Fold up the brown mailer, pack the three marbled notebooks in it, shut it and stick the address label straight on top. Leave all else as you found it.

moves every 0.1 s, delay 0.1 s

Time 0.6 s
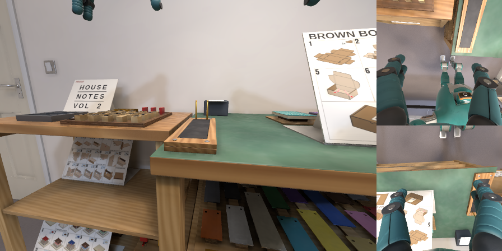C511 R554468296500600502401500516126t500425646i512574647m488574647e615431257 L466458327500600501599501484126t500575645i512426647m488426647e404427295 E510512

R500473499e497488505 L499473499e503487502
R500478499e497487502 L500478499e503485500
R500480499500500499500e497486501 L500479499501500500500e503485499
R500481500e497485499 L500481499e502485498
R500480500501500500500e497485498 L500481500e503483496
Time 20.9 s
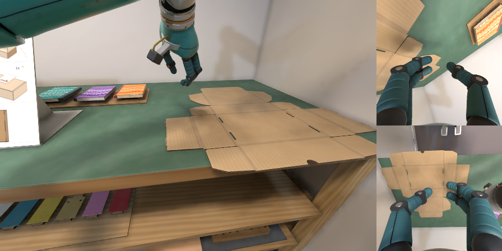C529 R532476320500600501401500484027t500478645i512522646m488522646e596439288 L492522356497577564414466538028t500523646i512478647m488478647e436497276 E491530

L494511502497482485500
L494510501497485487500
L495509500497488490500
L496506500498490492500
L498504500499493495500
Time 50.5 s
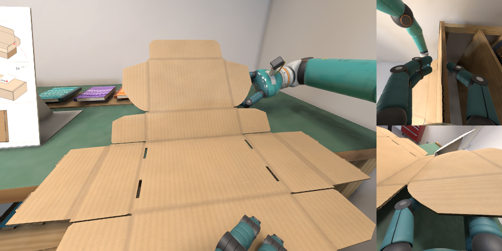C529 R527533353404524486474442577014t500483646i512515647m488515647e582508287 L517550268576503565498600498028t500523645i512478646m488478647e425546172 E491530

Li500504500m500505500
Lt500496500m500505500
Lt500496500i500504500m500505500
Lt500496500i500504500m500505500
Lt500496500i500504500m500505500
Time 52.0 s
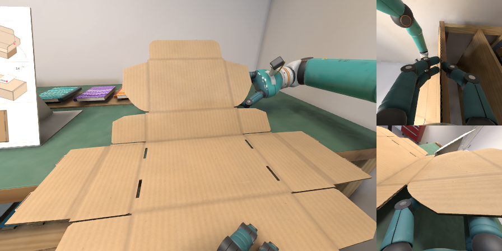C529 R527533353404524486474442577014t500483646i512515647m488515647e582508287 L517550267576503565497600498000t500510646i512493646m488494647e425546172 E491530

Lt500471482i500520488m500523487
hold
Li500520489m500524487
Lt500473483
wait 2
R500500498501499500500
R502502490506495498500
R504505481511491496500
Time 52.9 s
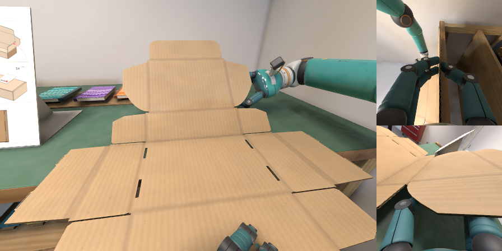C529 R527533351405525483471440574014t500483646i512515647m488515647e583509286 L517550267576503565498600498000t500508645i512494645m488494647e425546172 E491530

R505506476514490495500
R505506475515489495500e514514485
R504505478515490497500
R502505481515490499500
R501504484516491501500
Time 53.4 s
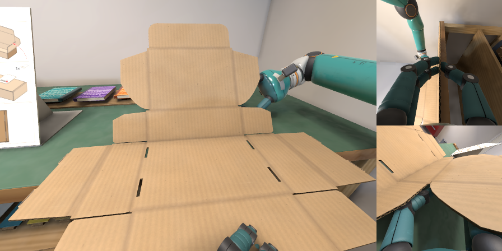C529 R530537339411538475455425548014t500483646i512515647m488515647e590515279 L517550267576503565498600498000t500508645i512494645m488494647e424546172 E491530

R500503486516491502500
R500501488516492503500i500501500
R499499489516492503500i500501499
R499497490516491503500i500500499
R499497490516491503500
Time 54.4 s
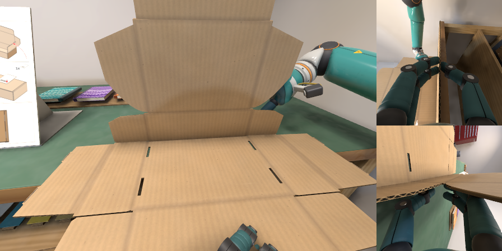C529 R529535328415546474456411485015t500483646i512517647m488515647e597520271 L517550267576503565498600498000t500508645i512494645m488495647e424546172 E491530

R499500489517493499500
R500502489516493498500i500497500
R500501489516492496500
R499502489516492495500i500497499
R499503489516492496500
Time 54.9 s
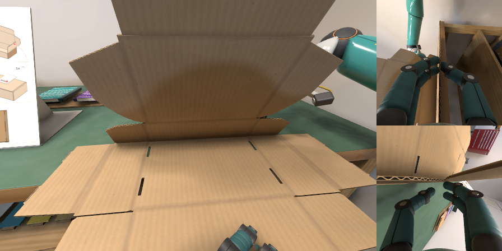C529 R529535322421557479457423453015t500483646i512515647m488515647e601522267 L517550267576503565498600498000t500508645i512494645m488495647e424546172 E491530

R499504490516491496500i500497499
R499505490516491495500
R499506491515491494500
R499507491514491494500
R500508492508494496500
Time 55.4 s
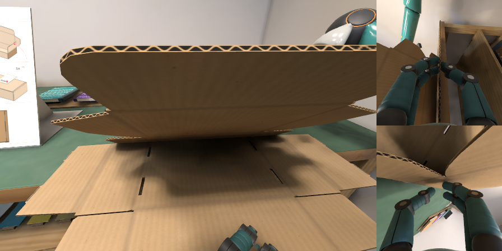C529 R529537318429569486460445427014t500483646i512514646m488515647e604521264 L517550267576503565498600498000t500508645i512494645m488495647e424546172 E491530

R501508495501498498500i500500501
R502506500493504500500i500503503
R502504504487508501500i500504503
R502501507484511503500i500505503e493504503
R501498509484511503500e492503503
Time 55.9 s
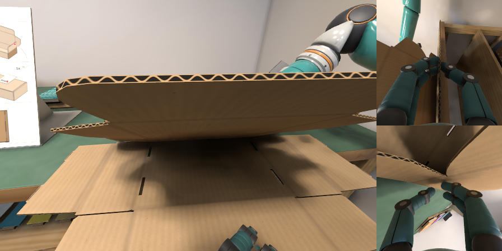C529 R529537318429569484457440433013t500483646i512512646m488515647e603521265 L517550267576503565498600498000t500508645i512494645m488495647e424546172 E491530

R500496510484511503500i500504502
R500495510484511503500
R500497510484511504500i500503501
R501497511484510504500
R501498513483509503500i500502500
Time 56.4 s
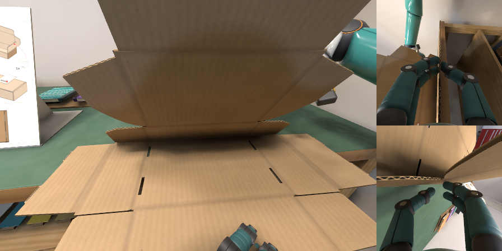C529 R530535324420557479451419466015t500483646i512516648m488515647e600521268 L517550268576503565498600498000t500508645i512494645m488495647e424546172 E491530

R501500514483509503500
R501501514483508502500
R502501513483508501500
R502501513483508500500
R502504513483508499500i500500499
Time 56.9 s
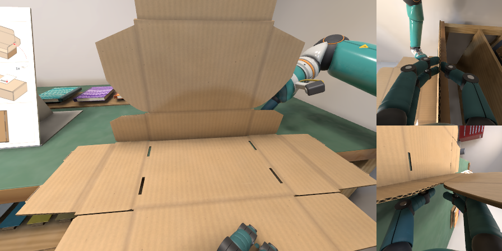C529 R530535331415547475451413502015t500483646i512517647m488515647e596518273 L517550268576503565498600498000t500508645i512494645m488495647e424546172 E491530

R503504514483508499500i500499499
R506502514484509499500
R519493513491512499500i500499500e507497499
R533482512500514498500i500499500e522499488
R543476511506515498500
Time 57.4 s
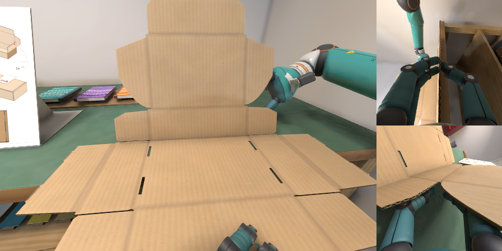C529 R536534338412543480453416528015t500483646i512516647m488515647e598516274 L517550268576503565498600498000t500508645i512494645m488495647e424546172 E491530

R543476510507515499500
R527484507505510500500
hold
hold
hold
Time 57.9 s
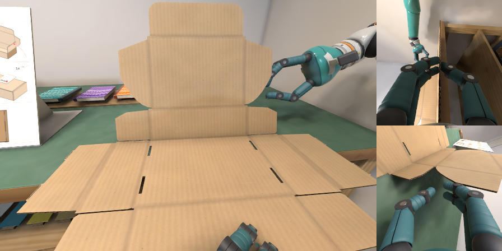C529 R550526342411545499457415529015t500483646i512515647m488515647e606514269 L517550268576503565498600498000t500508645i512494645m488495647e424546172 E491530

hold
hold
L500500503500497500500
L500500507500495500500
L500501508500494500500m500524486
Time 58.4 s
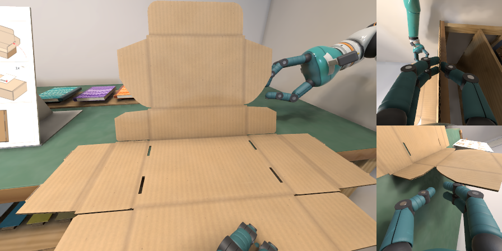C529 R550526342411545499457415529015t500483646i512515647m488515647e606514269 L517550268574503567498600498000t500508645i512494645m488495647e428546170 E491530

L499501508500494501500
hold
hold
hold
L500500500
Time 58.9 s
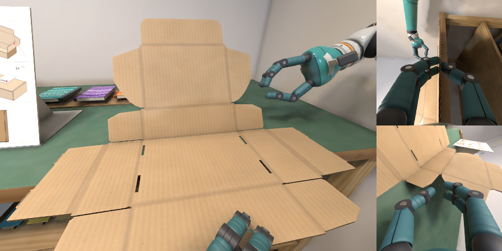C529 R550526342411545499457415529015t500483646i512515647m488515647e606514269 L517550271570503571497600498000t500508645i512494645m488495647e433546168 E491530

R503498499501499498500t500495500i500505500m500506500 Lt500482491i500513494m500517492
R510494496505497493500t500486500i500514500m500514500 Lt500496498i500503499m500504498
R515489494508495488500t500479500i500521500m500522500 Lt500501500i500499500m500499500
R516488492510494486500t500475500i500526500m500526500 Lt500502500i500498500m500498500
R513489489510494486500t500474500i500527500m500527500 Lt500503500i500497500m500497500
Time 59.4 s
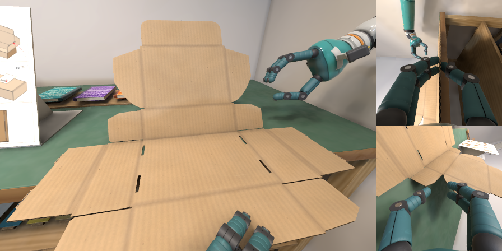C529 R554523340417556499445419520047t500467646i512531647m488531647e611509269 L517550271570503571497600498000t500510646i512492646m488493647e433546168 E491530

R506492485509494486500t500476499i500525499m500525499 Lt500504500i500495500m500493500
R500494485508495488500i500517499e509495493 Lt500513499i500487500m500485499
R498497491505497493500 Lt500511500m500487500
R499499497i500503500m500503500 Lt500507500i500491501m500492500
Lm500497500
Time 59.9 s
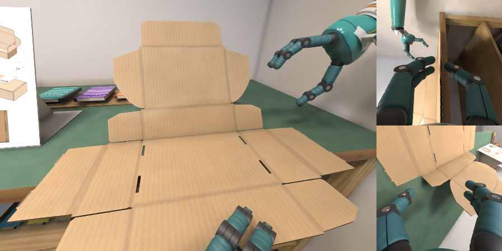C529 R557520334429571502429429504103t500440645i512560646m488560646e616507266 L517550271570503571497600498026t500523645i512480646m488479647e433546168 E491530

hold
hold
Re490510503
Re482519505
R500500500e478520506
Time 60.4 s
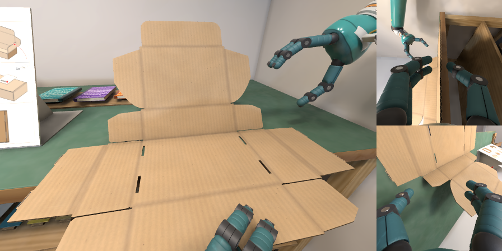C529 R557520334429570501430429504104t500439645i512560647m488560647e612510267 L517550271570504571497600498027t500523646i512478647m488478647e433546168 E491530

Re477518506
Re479514506
hold
R500500501
hold
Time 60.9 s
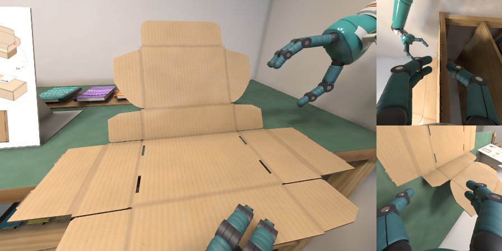C529 R557520334429570501430429504104t500439645i512560647m488560647e604516269 L517550271570503571497600498027t500523646i512478647m488478647e433546168 E491530

R500500500
hold
R497500496501500498500 L498500500
R490500485505498492500e512498492 L491499499499501500500
R482500475508497487500e522492487 L485499498499502500500
R477499469509496485500e525485488 L483499498499502501500
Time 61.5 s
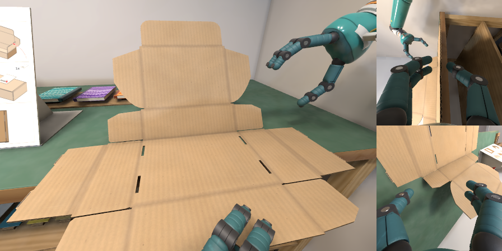C529 R553520329437578505422437498104t500439645i512560647m488560647e609515266 L514550271571504570497600497027t500523646i512478647m488478647e429546168 E491530

R474501469508496485500e520483494 L482499498499502501500
R472504471507496485500e513482502 L482500498
R470507476507495485500e505482511 L482499498499502501500
R467512483506495484500e490487520 L482498499
R464517490504495484500 L485499499500502501500
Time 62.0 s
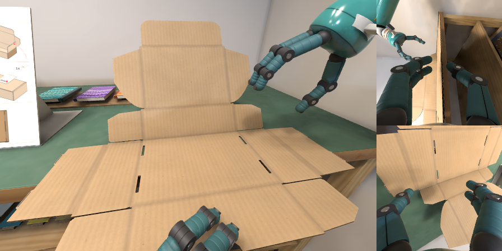C529 R538523315462592513408464484104t500439645i512560647m488560647e613506269 L504549270573507568495600495027t500523646i512478647m488478647e418543169 E491530

R461520495503495484500e466496532 L491500500500501500500
R461523497503495483500e464490534
R462524498503496484500e459493531
R466524498503496486500
R475526498502497489500
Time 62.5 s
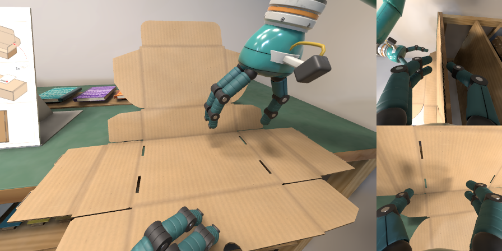C529 R520535314487598515403491476104t500439645i512560647m488560647e592504285 L502549270574507567495600495027t500523646i512478647m488478647e414542170 E491530

R485525499501498494500
R493524499500499498500
R499521499 L501494499500501502500e507501494
R501512500 L502478497501502509500e532504480
R501507500 L500468498501502516500e546506479
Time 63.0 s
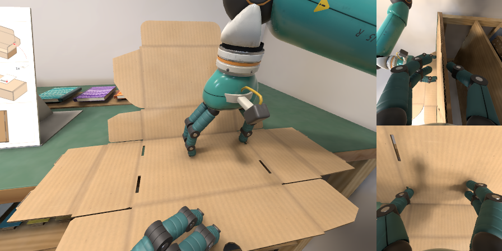C529 R514545313494598516404498473104t500439645i512560646m488560647e588508285 L502547269574509566492600496028t500523646i512478647m488478647e419543167 E491530

L496470504502502519500e537509497
L494475508503504518500e516511519
Rt500499500i500497502 L494480511505507516500t500493498e498511533
L495482513507509514500t500492498e485509542
Ri500494503 L496486514507511514500t500491498e477506550
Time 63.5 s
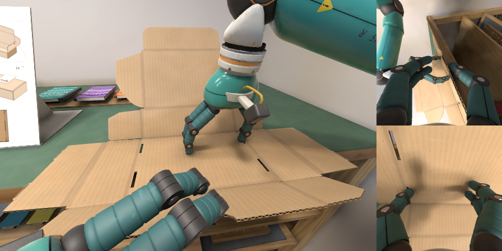C529 R514545314492598516403496474105t500440645i512564645m488560647e588508285 L500534272574530560459591505032t500527646i512478647m488478647e426547176 E491530

Ri500493503 L496489514505511513500t500491498e477503552
Rt500498500i500492503 L496491512503509512500t500491498e483500545
L497493510502506510500e489499536
Rt500498500i500491502 L499494509502506510500t500493498
Rt500498500i500493502 L499496508502505510500t500495498
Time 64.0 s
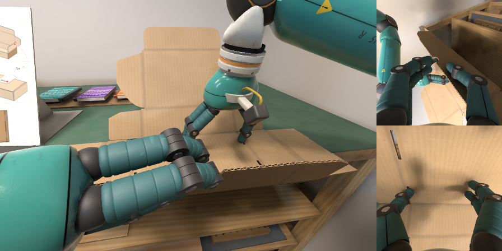C529 R514545314492598516403497474105t500440645i512563646m488560647e588508285 L498531277575542552444582515026t500521645i512478647m488478647e418548197 E491530

Rt500502501i500495502m500497501 L499498509503503510500t500497499
Rt500507501i500493502m500495501 L500500509503502511500t500500499
Rt500510501i500490502m500492501 L500500509503502511500t500502500
Rt500510501 L499500510504503512500t500503501
Rt500507501 L498501512505505514500t500504502
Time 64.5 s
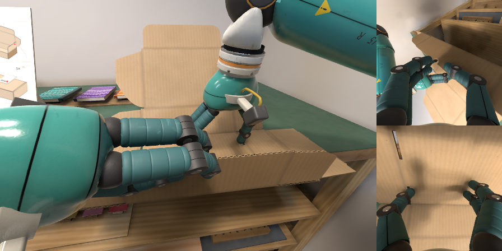C529 R514545314493598516403497474099t500443646i512565646m488553648e588508285 L498531281567555550429567522022t500517643i512478647m488478647e418546211 E491530

Rt500504501i500491502m500500499 L497504515505508516500t500505502
Rt500502500i500493501m500503499 L496509518504511516500t500506502
Rt500499500i500494501m500504500 L496513519504513515500t500508502
Ri500492501m500504500 L496516519504513515500t500509502
Rt500499500i500493501m500503500 L496513513504513514500t500510503
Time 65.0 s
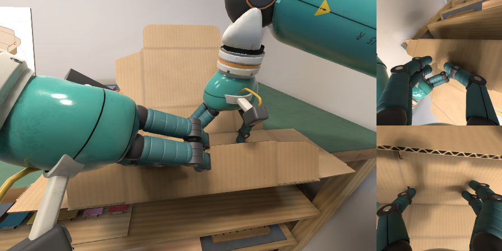C529 R514546314493598516403498474100t500443646i512565646m488555647e588508285 L496534288560567544420546540023t500518644i512478647m488478647e413539228 E491530

Rt500499499i500494501m500502499 L497503496506513509500e484487512
Rt500498500m500502500 L496494480507513505500t500510503
Rt500498500m500502500 L496492473507514502500t500508502
Ri500495502 L496495472507514500500t500506501
L494502472505515498500
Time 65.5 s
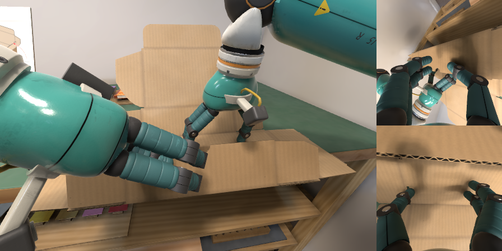C529 R514546314493598516403498474103t500441646i512564645m488559647e588508285 L494533281562569538428530563031t500526646i512478647m488478647e404535227 E491530

L492507472503517497500t500502500
L490510472503518495500t500500499
Ri500495501 L491509475502515495500t500498500
L495505486501508497500t500497500
Lt500497500
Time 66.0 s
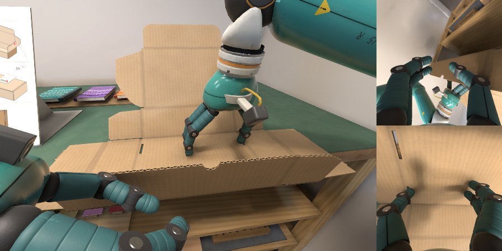C529 R514545314493598516403497474103t500441646i512564646m488559647e588508285 L490537267574563523450530581032t500527646i512478647m488478647e392532213 E491530

L501500501500501499500t500497499
Lt500497499
hold
L500500500
Lt500500499i500498500m500498500
L492501498503504498500t500508500i500492500m500492500
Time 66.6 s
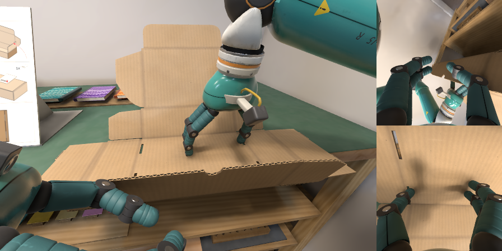C529 R514546314493598516403498474103t500441646i512564645m488559647e588508285 L490537266575562522451530582028t500523645i512478647m488478647e392532213 E491530

L481502497508508495500t500509500e476483476
L474502496511510493500t500509501
L472502496512511493500t500506500
L473502496512511493500
L473502496512511492500
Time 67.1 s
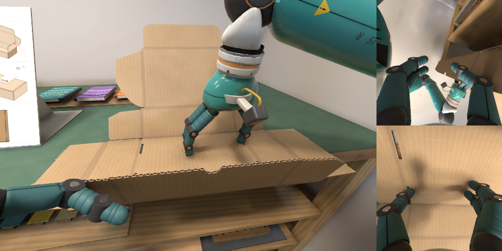C529 R514546314493598516403498474103t500441646i512564645m488559647e588508285 L478537264585549518470518594046t500533645i512470647m488470647e379521198 E491530

L473502496512512492500
L473502497512512493500t500499500
L475502501510512494500t500498500
L476502507508512496500t500497500
L483500521504511502500
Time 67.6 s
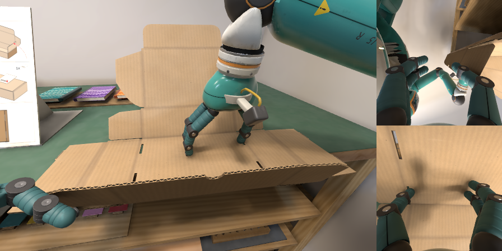C529 R514546314493598517403498474103t500441646i512564645m488559647e588508285 L465538263593537508490504599045t500533645i512470647m488470647e378519192 E491530

L493498536498510509500
R502505499500499498500 L510497541495507514500
L526496537495505515500
L535497526496504512500
L538498517497503507500
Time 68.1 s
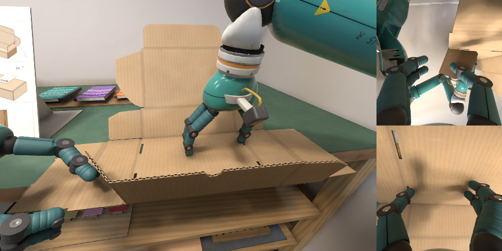C529 R514545314493598517403498474103t500441646i512564645m488559647e588508285 L471537281584554492504508600042t500530645i512470647m488470647e381516224 E491530

L527500508498502503500
L512500503t500502501
hold
hold
L503500501t500494500i500506500
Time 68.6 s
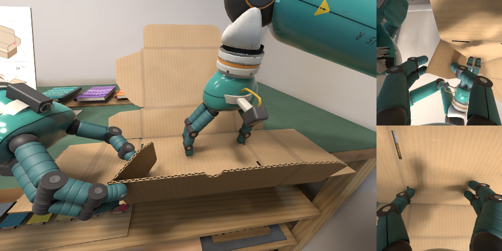C529 R514545314493598517403498474103t500441646i512564645m488559647e588508285 L478537283582556489506510599045t500532646i512470647m488469647e385516231 E491530

L507500502t500487500i500513500
L509500502499501500500t500495499i500503499m500505499
L509501503t500488495i500508497m500513497
L509501503t500483492i500513495m500519495
L509501502500501501500t500484493i500513495m500515496
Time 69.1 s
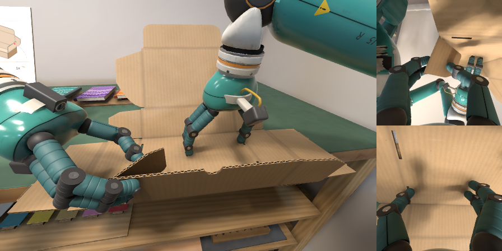C529 R514545314493598517403498474103t500441646i512564645m488559647e588508285 L482537284582556488507511599020t500517642i512480645m488478645e387517234 E491530

L508501503t500485494i500516495m500516496
L508500503499501500500t500489496i500515495m500513496
L506500502t500490497i500515496m500511497
Lt500493498i500512496m500507498
R502506499 Lt500492498i500514496m500509498
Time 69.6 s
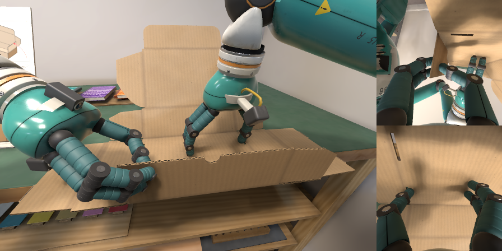C529 R514545314493598517404498474104t500440646i512562645m488559647e588508285 L485537284581557486508512599002t500507640i512488644m488488643e389517237 E491530

Lt500495500i500509498m500507499
Lt500499501i500506499m500504500
Lt500503502i500503499m500501500
L498501500i500502500m500501500
L479499495501498499500t500500501i500501500m500501500
L458497493503495499500t500499499i500499500m500499500
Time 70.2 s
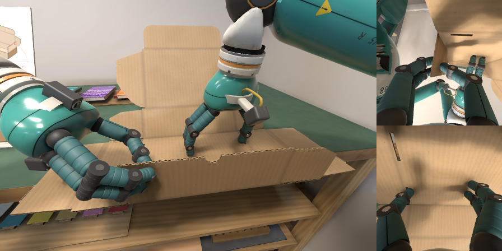C529 R514546313493598516404497474104t500440646i512563645m488559647e588508285 L481537284582556488507511599006t500510643i512487645m488487645e386517234 E491530

L451493500504494499500t500499498i500498499m500498499e475490466
L458490513504493500500t500502499i500496500m500497499
L470489531503494504500t500513502i500489501m500489501
L480489545501495508500t500522504i500482502m500482502
L485488553501495510500t500520503
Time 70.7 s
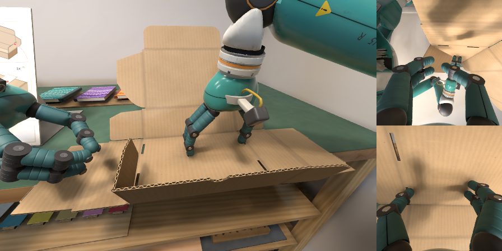C529 R514546314493598517404498474104t500440646i512563645m488559647e588508285 L462532295579561500496505600026t500520643i512477646m488477646e379510230 E491530

L486488553501495510500t500514502m500490501
L485487553501495510500m500495500
L485487554501495510500i500498500
L485489554501495510500
L486491552501495511500t500501500
